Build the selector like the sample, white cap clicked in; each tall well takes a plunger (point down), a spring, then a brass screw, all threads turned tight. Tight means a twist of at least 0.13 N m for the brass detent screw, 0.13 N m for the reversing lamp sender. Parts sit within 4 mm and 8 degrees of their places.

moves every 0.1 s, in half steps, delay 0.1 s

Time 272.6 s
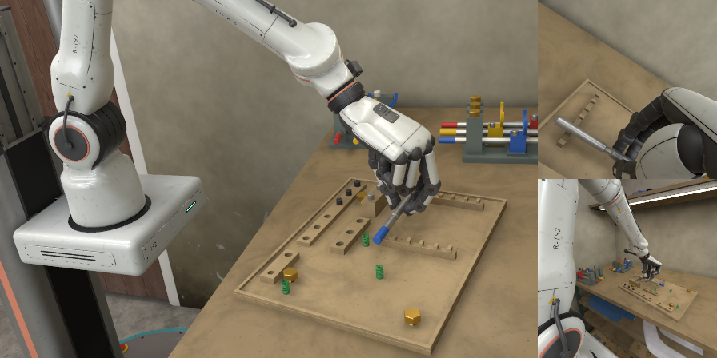C525 R545612470501600500584499445007t521553676i535581679m510582678r485561579l469559572e427496506

R496466548500494500500
R493474570501490502500
R492480583501488502500
R491488595500488500500
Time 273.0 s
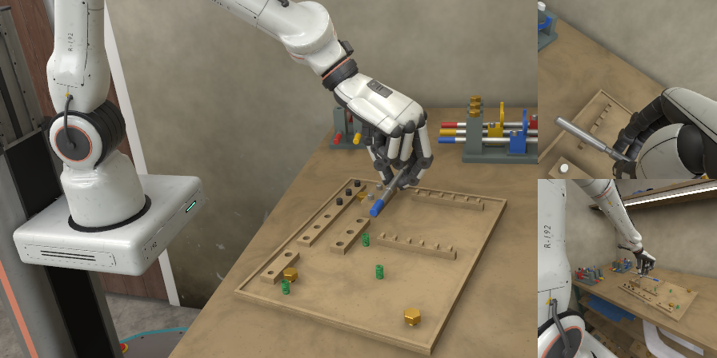C525 R544607484500600500587500451007t521553676i535581679m510582678r485561579l469559572e421494509

R492490601502488499500
R490496602503488501500
R492498601503486501500
R490504602503486501500
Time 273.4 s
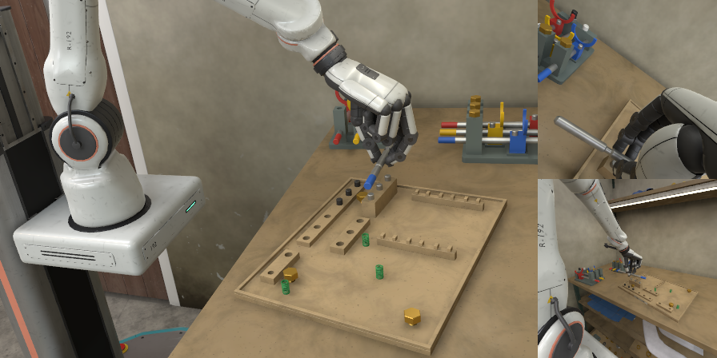C525 R542606507501600500591499460007t521553676i535581679m510582678r485561579l469559572e418494512

R491506595502488499500
R492512587502488499500
R494518573503490501500
R494528554503492501500
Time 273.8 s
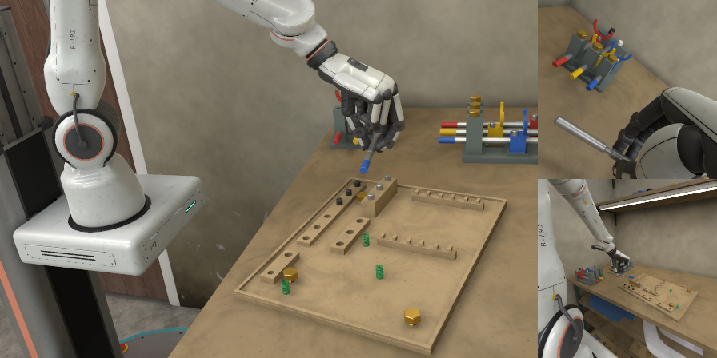C525 R541609526501600500594499467007t521553676i535581679m510582678r485561579l469559572e418494515

R495534533503494501500
R496534515t506539482
R497528503
R499512498
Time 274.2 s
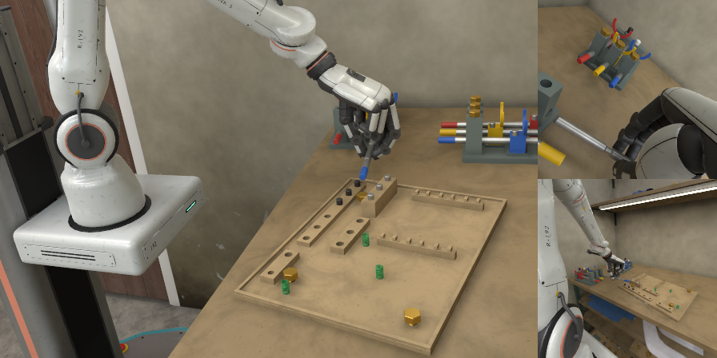C525 R540617531500600500595500470007t522553676i535581679m510582678r485561579l469559572e423495517

hold
hold
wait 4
R497498497
hold
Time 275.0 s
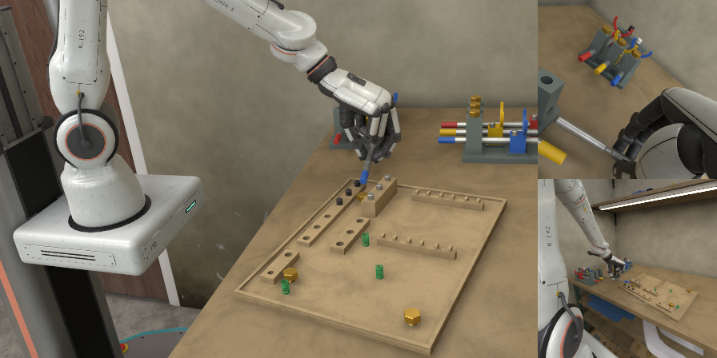C525 R540617531500600501595500470007t522553676i535581679m510582678r485561579l469559572e423495517

hold
R499496498
hold
R500496500
R504494505501504497500
R504494509
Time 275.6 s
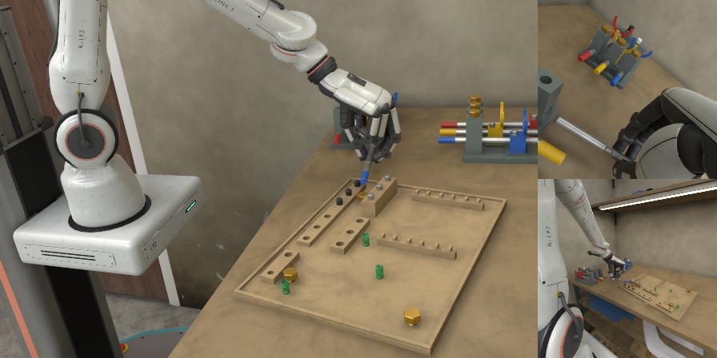C525 R541617531501600501595499468007t522553676i535581679m510582678r485561579l469559572e423495517

R503496512
R503496512
R503496512
R501496513t507539482m498480490
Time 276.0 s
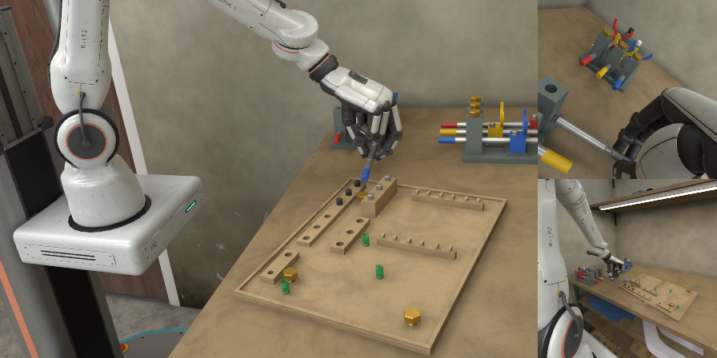C525 R542617534501600501595499468007t522553676i535581679m510582678r485561579l469559572e425495518

R501496511
R501496506
hold
hold
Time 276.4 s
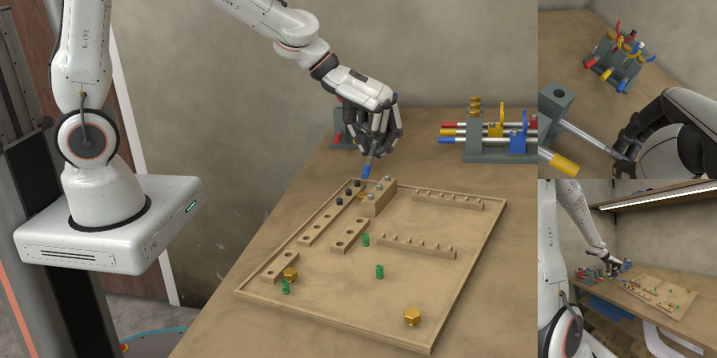C525 R542617536501600501595499468007t522553676i535581679m511582677r485561579l469559572e425496518

hold
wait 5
R501498511503502501500
R504498522
R507496530
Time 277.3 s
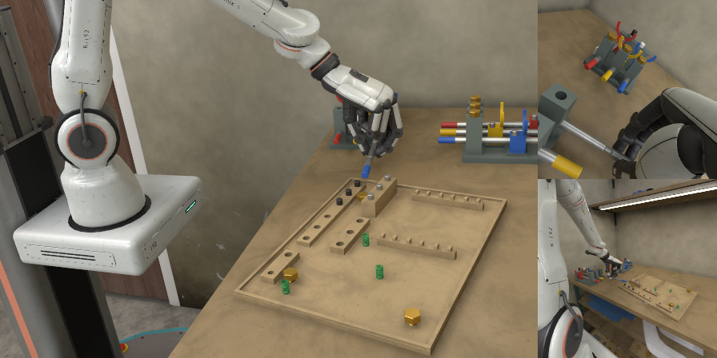C525 R543617538501600502595500467007t522553676i535581679m511582677r485561579l469559572e426496519

R508496532
R508496532
R508496532
R508496532
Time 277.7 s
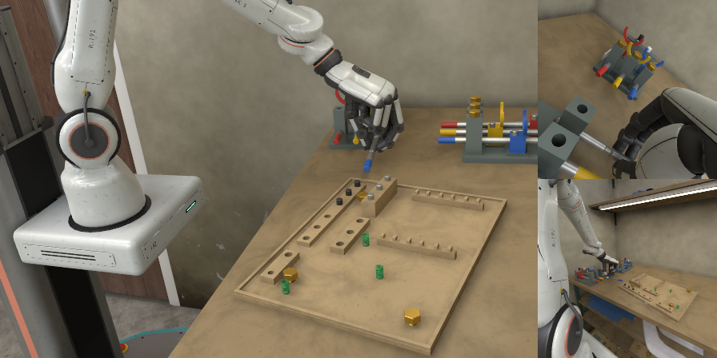C525 R546617546501600502594500467007t522553676i535581679m511582677r485561579l469559572e429497522

R507496530
R506496528
R506496523
R502496514
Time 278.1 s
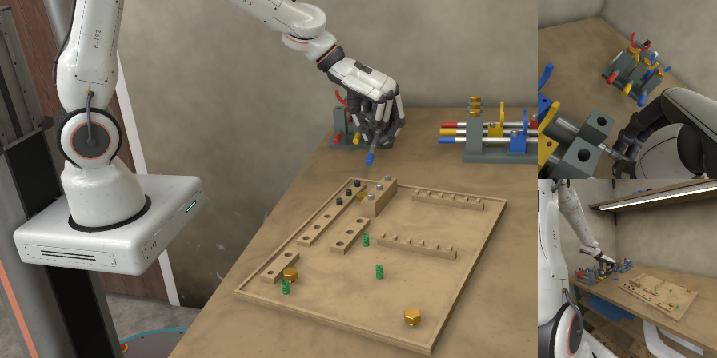C525 R547617552501600502594500467007t522553676i535581679m511582677r485561579l469559572e432498524

hold
hold
hold
R499498498t504520492i497489496m498490495
Rt500499500i500499500m500499500
